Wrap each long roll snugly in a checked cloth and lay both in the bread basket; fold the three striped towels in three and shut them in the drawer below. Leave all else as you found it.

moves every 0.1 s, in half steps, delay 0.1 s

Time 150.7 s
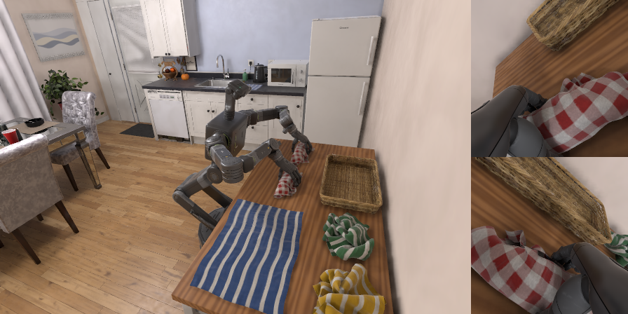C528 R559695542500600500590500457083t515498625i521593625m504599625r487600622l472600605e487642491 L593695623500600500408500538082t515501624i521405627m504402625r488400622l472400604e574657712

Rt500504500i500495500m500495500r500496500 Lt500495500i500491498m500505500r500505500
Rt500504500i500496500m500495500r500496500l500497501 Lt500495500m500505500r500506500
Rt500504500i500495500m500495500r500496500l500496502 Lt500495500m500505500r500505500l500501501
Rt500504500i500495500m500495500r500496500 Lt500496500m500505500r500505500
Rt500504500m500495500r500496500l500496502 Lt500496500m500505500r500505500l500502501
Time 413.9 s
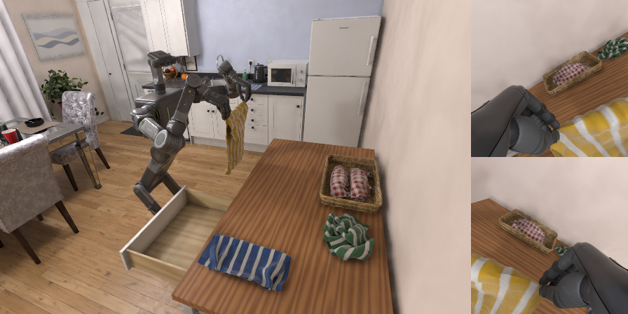C528 R475603556523597509592482464000t516539625i522551626m504548626r487547621l473549609e409616514 L501603621510597478408517536000t514463625i521449626m504451625r487454622l472451609e480608703

B454492500
B463493500
B474495501
B487497501
R510502498501500502500 B496497500
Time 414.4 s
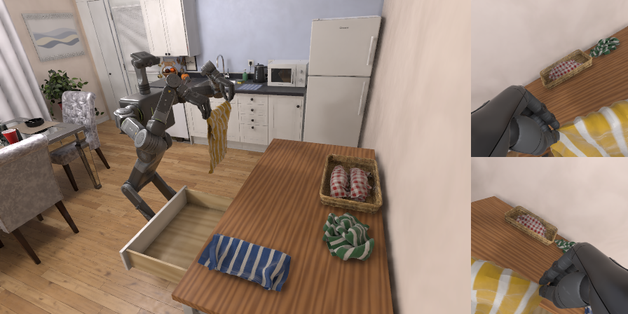C528 R456602560523597509592482464000t516539625i522551626m504548626r487547621l473549609e392616518 L482603625510597477408518536000t514463625i521449626m504451625r487454622l472451609e462608707

B500493499
B500485500
B499476500
B498469500
B498462499
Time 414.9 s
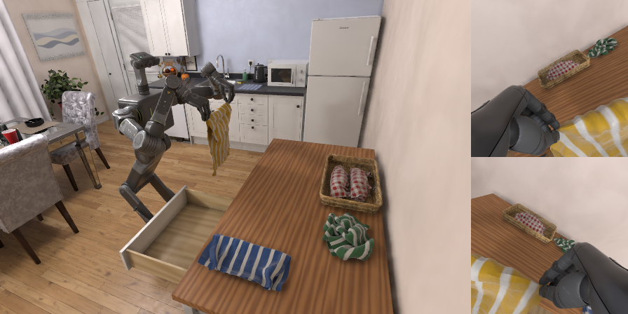C528 R454603551522597509592483464000t516539625i522551626m504548626r487547621l473549609e388616509 L480603616510597477408517536000t514463625i521449626m504451625r487454622l472451609e459608698

B497455499
B497449500
B497445500
R497498499 B497441500
B497438499
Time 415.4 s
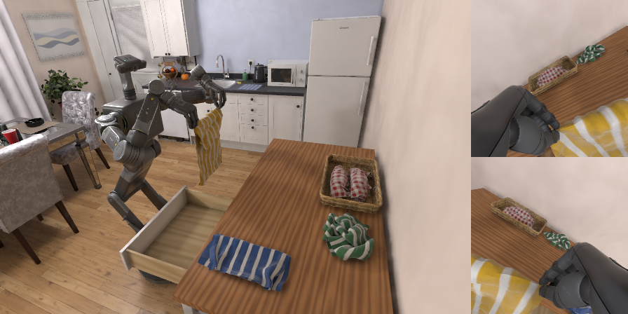C528 R442603526522597510592483464000t516539625i522551626m504548626r487547621l473549609e376616484 L468603590510597477408517536000t514463625i521449626m504451625r487454622l472451609e447608673

B496435499
B496435499
B496435500
B497435500
B497437500
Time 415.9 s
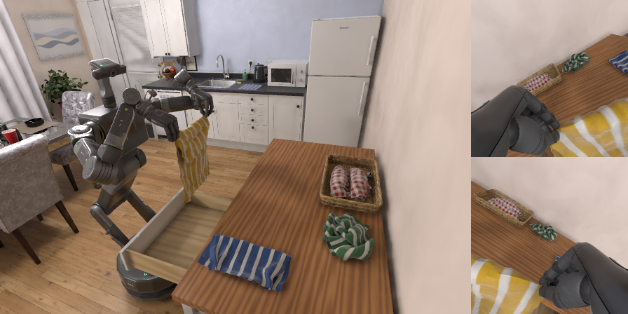C528 R427603493522597510592482464000t516539625i522551626m504548626r487547621l473549609e361616452 L452603558510597478408518536000t514463625i521449626m504451625r487454622l472451609e432608641

B497440499
B497445499
B497450500
B497456500
B498462500
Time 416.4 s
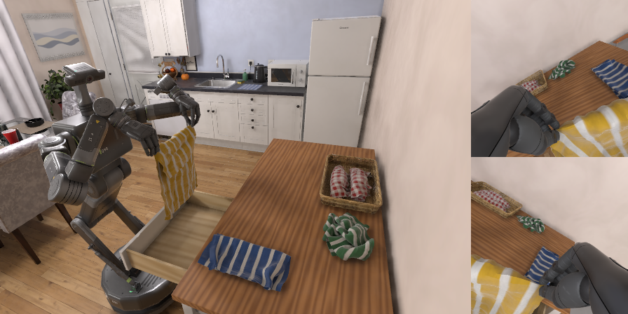C528 R414603466522597510592483464000t516539625i522551626m504548626r487547621l473549609e348616426 L440603531510597478408517536000t514463625i521449626m504451625r487454622l472451609e419608614

B498468499
B499475500
B499484500
B500492500
hold
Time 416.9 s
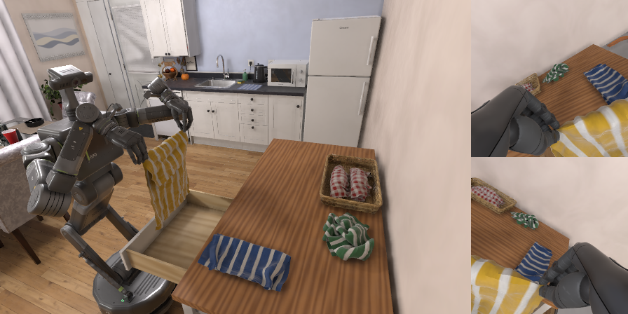C528 R409603455522597510591483464000t516539625i522551626m504548626r487547621l473549609e343616415 L435603520510597478409517536000t514463625i521449626m504451625r487454622l472451609e414608604

hold
hold
hold
hold
hold
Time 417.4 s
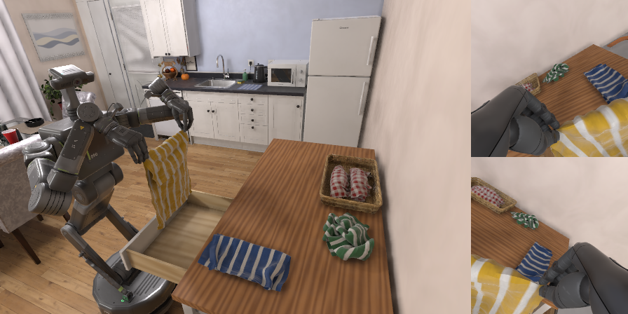C528 R409603456522597510592483464000t516539625i522551626m504548626r487547621l473549609e343616415 L435603521510597478408517536000t514463625i521449626m504451625r487454622l472451609e415608604

hold
hold
hold
hold
hold
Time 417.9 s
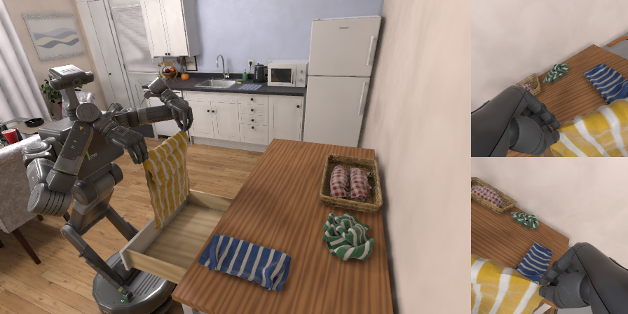C528 R409603456522597510591483464000t516539625i522551626m504548626r487547621l473549609e343616415 L435603521510597478409517536000t514463625i521449626m504451625r487454622l472451609e415608603

hold
hold
hold
hold
R496500502 L496500502
R493512503e487500490 L493512503
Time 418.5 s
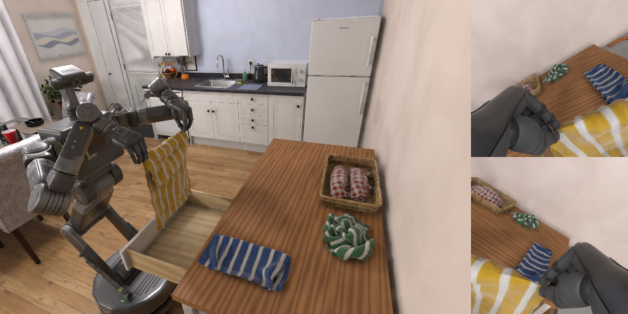C528 R409603456522597510592483464000t516539625i522551626m504548626r487547621l473549609e343616415 L435603521510597478408517536000t514463625i521449626m504451625r487454622l472451609e415608604

R487526505e475498482 L487526505
R482542508498500501500e463494474 L482542508502500499500
R478550509e454492469 L479550511
R476558510498500501500e456496473 L477556512504500498500
R477558512498500501500e466510482 L477558512
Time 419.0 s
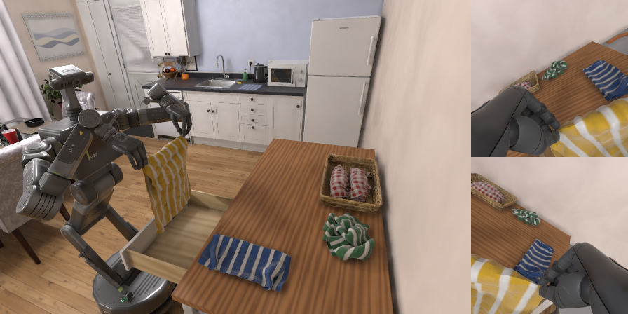C528 R406612457522597509591483464000t516539625i522551626m504548626r487547621l473549609e334615409 L432612522510597478409518536000t514463625i521449626m504451625r487454622l472451609e413614608

R479558511498500501500 L478560509502498499500
R480558509498500501500 L480558509502498499500
R480560509498500501500 L480558509
R480558509 L478556509
R480554509 L480554509
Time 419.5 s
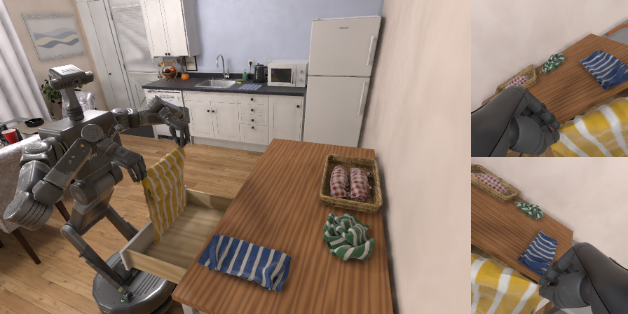C528 R401628460521597507592483464000t516539625i522551626m504548626r487547621l473549609e328623407 L427628525511597480408518536000t514463625i521449626m504451625r487454622l472451609e410622613

R483548505 L482548508
R485540506 L484540504
R489530505 L488530503
R493514503 L494516502
hold
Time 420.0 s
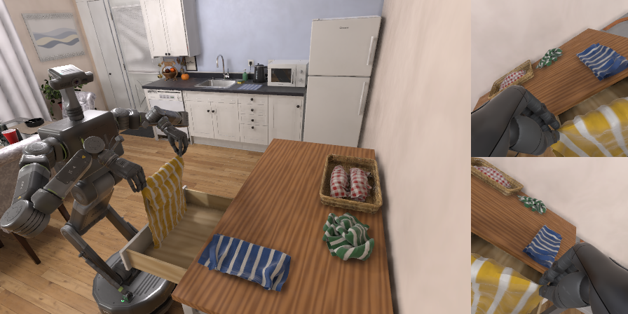C528 R398638461521597507592483464000t516539625i522551626m504548626r487547621l473549609e324628406 L423638526511597480408518536000t514463625i521449626m504451625r487454622l472451609e408627616

R498498501 L498498501
hold
hold
hold
hold
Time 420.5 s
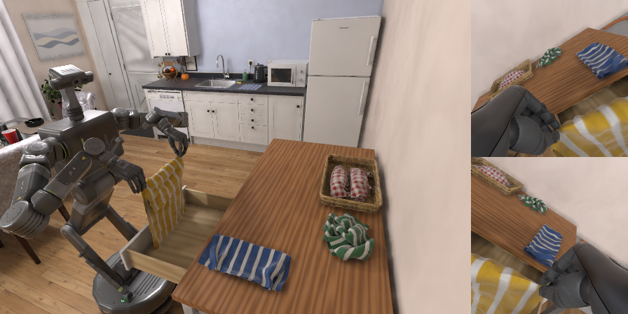C528 R398639461521597507592483464000t516539625i522551626m504548626r487547621l473549609e324628406 L423639526511597480408518536000t514463625i521449626m504451625r487454622l472451609e408627616

hold
hold
hold
hold
hold
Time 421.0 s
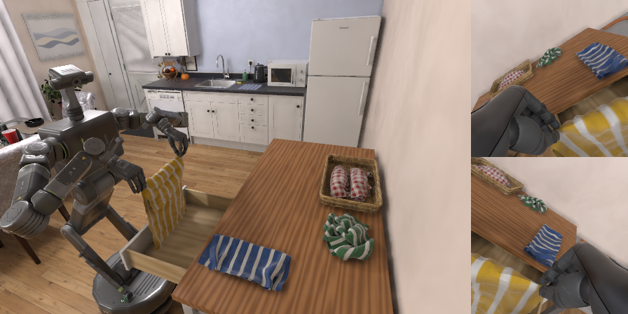C528 R398639461521597507592483464000t516539625i522551626m504548626r487547621l473549609e325628406 L423639526511597480408518536000t514463625i521449626m504451625r487454622l472451609e408627616

hold
hold
R513498495 L511498495
R528500488 L528500490
R542502482 L543502484
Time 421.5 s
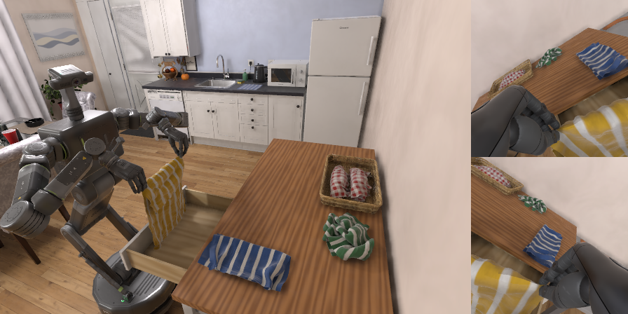C528 R400639460521597507592483464000t516539625i522551626m504548626r487547621l473549609e325628406 L426639525511597480408518536000t514463625i521449626m504451625r487454622l472451609e408627616

R550506479 L550506481
R552514480 L552514480
R550520481e511504506 L550520479
R546526480 L548526480e503508488
R546530480 L547530482
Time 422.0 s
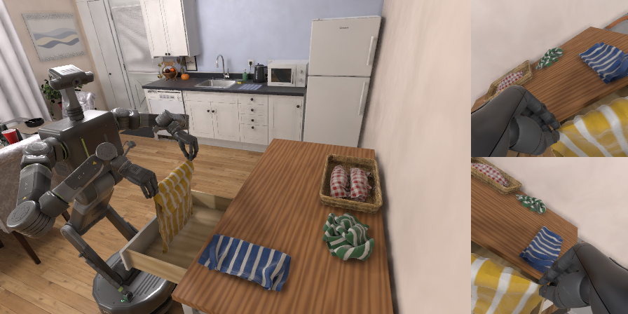C528 R413643455521598507592483464000t516539625i522551626m504548626r487547621l473549609e328629408 L439643520510598481408517536000t514463625i521449626m504451625r487454622l472451609e409629612

R545532483 L545532483
R545532483 L545534483
R544534481 L545532483
R546534480 L545532483
R544536481 L542534482
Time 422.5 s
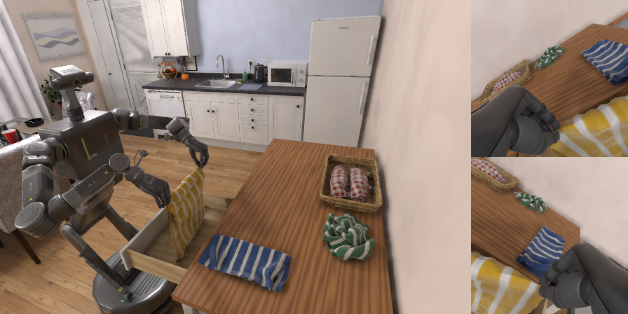C528 R425652450521598507592483464000t516539625i522551626m504548626r487547621l473549609e331633411 L451652515511598481408517536000t514463625i521449626m504451625r487454622l472451609e409633609

R540536483 L542536482
R539538485 L540538483
R537538484 L539540485
R537540484 L536542487
R535542485 L535542485
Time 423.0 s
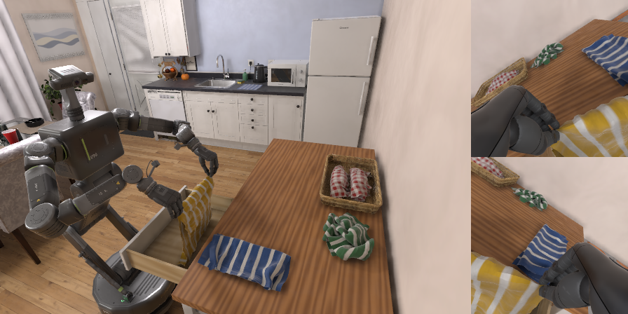C528 R436662446521598507592483464000t516539625i522551626m504548626r487547621l473549609e335637414 L461662511511598481408517536000t514463625i521449626m504451625r487454622l472451609e410637604

R534544488e515510515 L533542486e502510480
R534544488 L533544486
R531546487 L532546488
R529548487 L529548487
R526546489 L527546491
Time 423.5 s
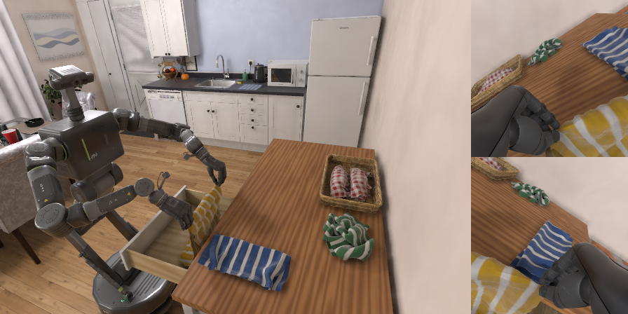C528 R444674442521598507592483464000t516539625i522551626m504548626r487547621l473549609e338640418 L470674508511598481408517536000t514463625i521449626m504451625r487454622l472451609e410640598

R523540492 L524540490
R518534492 L518534492
R513526495 L511526495
R505514496 L506514498
hold
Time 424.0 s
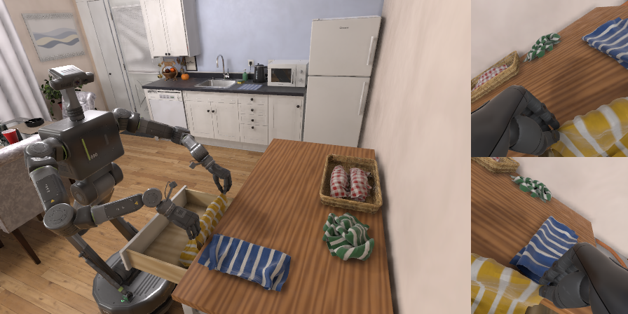C528 R449682441521598507592483464000t516539625i522551626m504548626r487547621l473549609e340643422 L475683506511597480408517536000t514463625i521449626m504451625r487454622l472451609e409643594

L498496501
hold
hold
hold
hold
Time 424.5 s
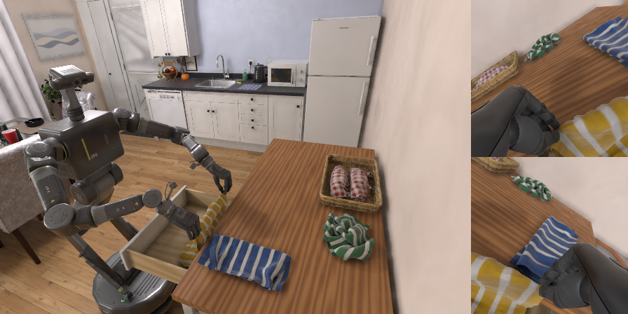C528 R449682441521597507592483464000t516539625i522551626m504548626r487547621l473549609e340643422 L475682506511597480408518536000t514463625i521449626m504451625r487454622l472451609e409643594

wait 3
R493506503 L488508503
R485518506500498500500 L478518505500498500500
R475530508500496500500 L467530510500496500500
R471536508500494500500 L460536513500494500500
R465540510 L456540514501494502500e484520520
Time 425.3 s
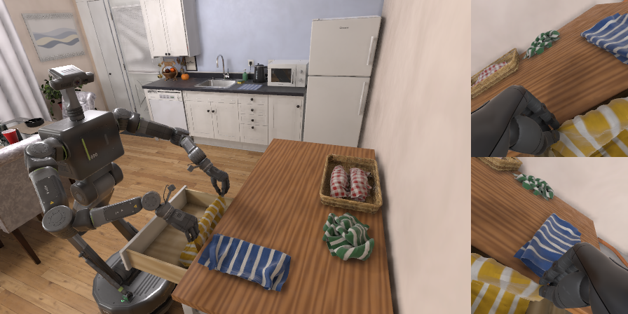C528 R445688442521598507592483466000t516539625i522551626m504548626r487547621l473549609e337646421 L469688507511597481408518534000t514463625i521449626m504451625r487454622l472451609e407647597

R465538510499496503500 L456538514
R464536513 L454538515503496503500
R462536514499496503500e477512492 L454538515
R462536514499496503500e477510492 L454536515503498503500
R462536512500498504500 L454536515503498503500
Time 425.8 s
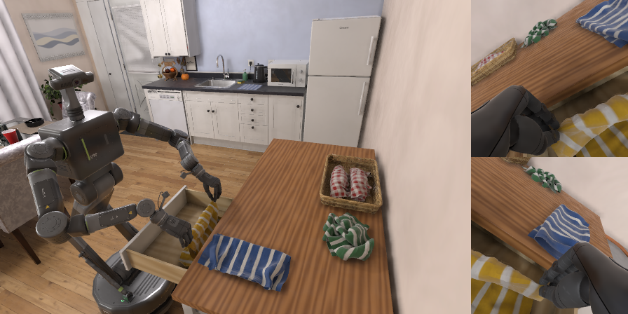C528 R436698445519598507594484469000t516539625i522551626m504548626r487547621l473549609e330650419 L458698511510598483406515531000t514463625i521449626m504451625r487454622l472451609e402652602

R463538511502498504500 L454536515502496504500
R464540513500496504500 L456538514502496504500
R466540512500496504500 L458540514503496503500
R466540512500498504500 L458542514503496503500
R467542510501498506500 L460542513504496505500
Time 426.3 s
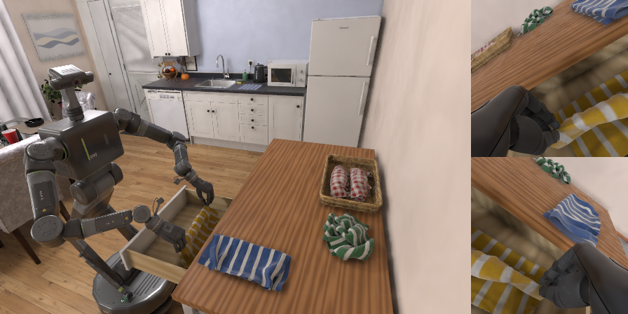C528 R428708448515599507595488471000t516539625i522551626m504548626r487547621l473549609e325654419 L448708514508599485405512528000t514463625i521449626m504451625r487454622l472451609e397657605

R470544511501496506500 L462544512504496505500e485514506
R473544509501496506500 L465546509502498506500e488514503
R477546508498496505500 L469546509502498506500
R481546506498498505500 L473546507504496505500
R483544505500498504500 L476542506
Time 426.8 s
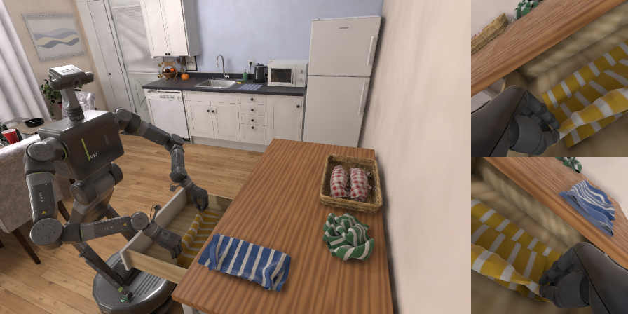C528 R421720450510599507596493474000t516539625i522551626m504548626r487547621l473549609e322658420 L439720517504599489404507526000t514463625i521449626m504451625r487454622l472451609e394662605

R486536504500498504500 L483536505503498503500
R490526502 L488526503
R494514502 L494514501
L496506502
hold
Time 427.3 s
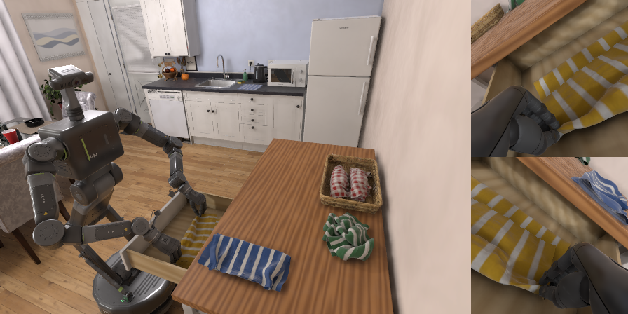C528 R419726450507599507597495475000t516539625i522551626m504548626r487547621l473549609e322660422 L437726517503599490403505525000t514463625i521449626m504451625r487454622l472451609e392664604

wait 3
R500498500t501517494i498492497m500497498r500503501l499503500 L500498500t502484494i499507497m501501499r500496501l499497501
R502500499t500501498i499505500m500510500r500509501l497511502 L502500499t501503499i500490501m500485502r499485502l496485503
R504500500t500483499i499518501m500524500r498525501l498523501 L504500498t501524501i500468502m500467502r499465501l498468502
R504500500t500476499i500519499m500526500r499526500l500524500 L504500500t500532500i500469500m500465500r500468500l500468500
R506500499t500477500i500521499r501519499e509494501 L506500499t500527500i499479499m500477499r501480499
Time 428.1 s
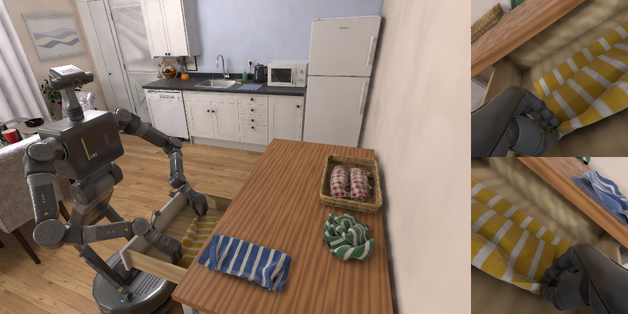C528 R420726450507599507597495475015t515533624i521562627m504563626r486563623l470565611e322660422 L437726517503599490403505525030t515474625i522429628m504429627r486430624l468428613e392664604

R506500498t499489500i500512499m500510499r502510499l501509499 L506500499i500490498m500490498r501489498l502489497
R506498499l501505499 L506498498r501493499l503494498
R504498500 L504498498
R504496500 L504496498l501496499
R504498498 L504498500
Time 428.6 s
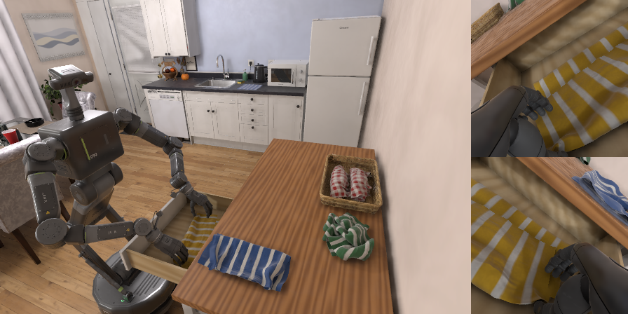C528 R422727449507599507597495475046t515516624i521577625m504578625r488578621l472579609e324659423 L439727517503599490403505525065t515494624i521413626m504413625r488412622l473412610e392664603

R504498498 L506498499
R506498498 L506498499
R506496498 L506496498
R506498499 L506496498
R506498499 L506498498
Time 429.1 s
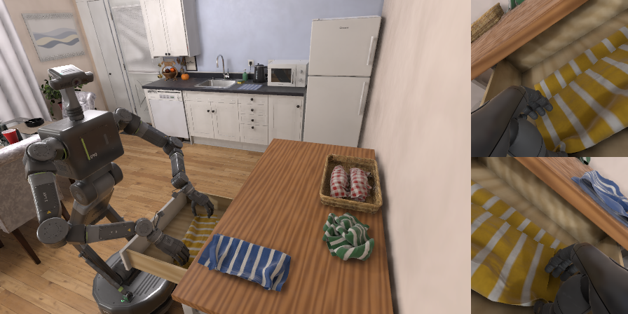C528 R423727449507599507597495475046t515516625i521577625m504578625r488578621l472579609e325659423 L441727516503599490403505525066t515494624i521413626m504413625r488412622l473410609e393664602

R504498500 L506498499
R504498498 L504498500
R504498498 L504498500
L504498498
L506498498
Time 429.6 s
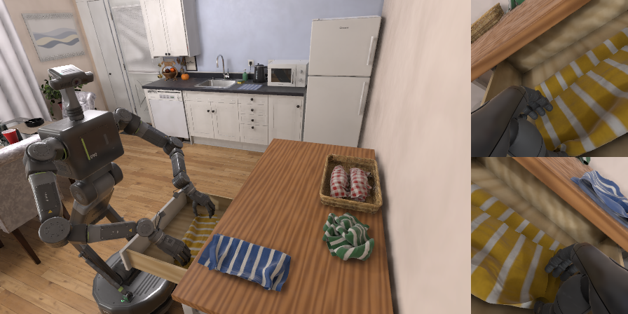C528 R425727448507599507597495475046t515516625i521577625m504578625r488578621l472579609e326659424 L443727516503599490403505525066t515494624i521413626m504413625r488412622l473410609e393664601

L506498498
L506498499
L506498499
L504498500
L502498499
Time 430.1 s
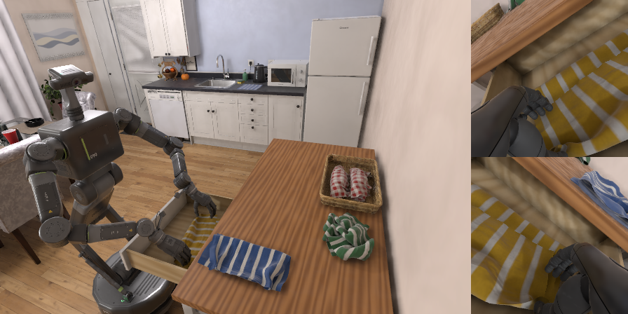C528 R425727448507599507597495475046t515516625i521577625m504578625r488578621l472579609e326659424 L444727516503599490403505525066t515494624i521413626m504413625r488412622l473410609e394663600

hold
L500498500
hold
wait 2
R499490503t500507500i500494500m500495500r500495500l500494500 L498490501t500494500i500504499m500506500r500505500l500505500
R499484503497502499500t500513500i500489500m500489500r500489500l500489500 L496484502501502497500t500488500i500509499m500511500r500511500l500511500
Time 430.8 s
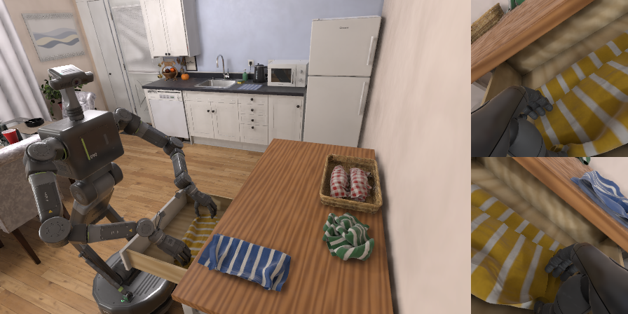C528 R425726449507599507597495475044t515517625i521576626m504577625r488577621l472578609e326659424 L445726515503599490403505525064t515493624i521414626m504414625r488413622l473412609e394663600

R500476504497504497500t500513500i500488500m500488500r500488500l500488500 L496476502500502496500t500488500i500511500m500512500r500511500l500511500
R501476506497504497500t500510500m500489500r500489500l500493500 L496476500500502496500t500489500i500512500m500512500r500512500l500511500e508488508
R501478506498504496500t501510497i500494498m500498499r500494500l500495500 L497478499500504496500t500490500i500512500m500512500r500513500l500512500
R501482508498504496500t501500500i500497500m500499500r500499500l500498500 L497484499t500491500i500512500m500512500r500513500l500511500
R504490509t501503499i500497500m500499500r500497500l500495500 L497490497501502497500t500490500i500510500m500505500r500506500l500504500
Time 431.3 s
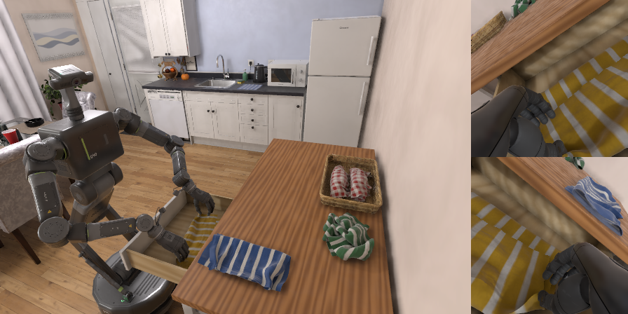C528 R425722450510599505596492472015t515534623i521562625m504565625r488563622l472565609e326659423 L444722515506599491404508528027t515475625i521432625m504433625r488433622l473431609e395661602

R508494514t501515495i500492498m501494499r500496500l500495500 Lt500497500i500505500m500505500r500505499l500505500
R513498516t499500500i500499500m500497500r500499500l500499500 L498498496t500496500i500503500
R514498518t500507498i500495499m500498499r500496500l500497500 L500498496t500497499i500502500m500502500r500502500
R516498517t499491503i500504501m500501501r500502500l500502500 L502498495t501488497i499506498m500503499
R515498515i500503501l500502500 L502498495t500498500i500501500m500501500
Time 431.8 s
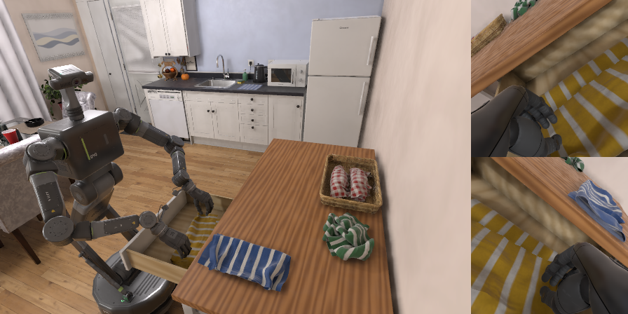C528 R429721453510599505595491471005t515539622i521558624m504561624r488559622l472561609e329660426 L445721514506599491404509528013t516467624i521440625m504438625r488437622l472436609e395661601

R514498513 L500498496i500498500
R512500512t500497501 L500500496m500499500
R509506507 L500506496
R507510506 L500510496
R503512503 L499512498
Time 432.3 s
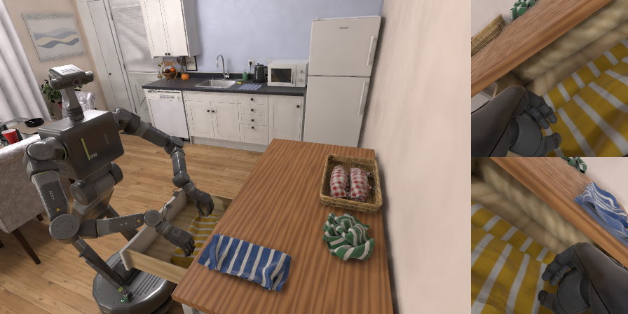C528 R432723456510599505595492471014t515532624i521562625m504562625r488562622l472564609e332661429 L445723513506599491404509528014t515467624i521438625m504439625r488438622l472436609e395662599

R501510502 L499510498
hold
hold
R498498501 L498498501
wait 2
R498504501 L498504501
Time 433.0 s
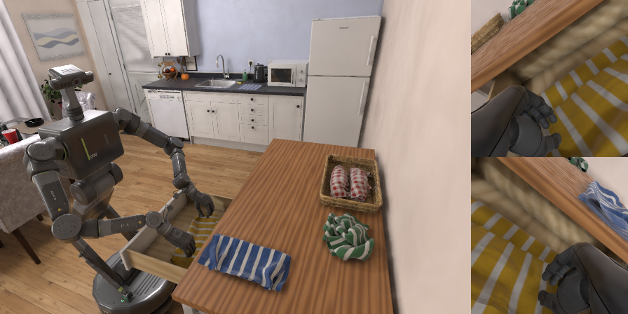C528 R432724456510599505595491471014t515532624i521562625m504562625r488562622l472564609e332661430 L445724513506599491404509528014t515467624i521438625m504438625r488438622l472436609e395663599

R498510501 L498510501
R498514501 L498514501
R500514500 L500514500
R502510499 L504510498
R506506498 L507506495
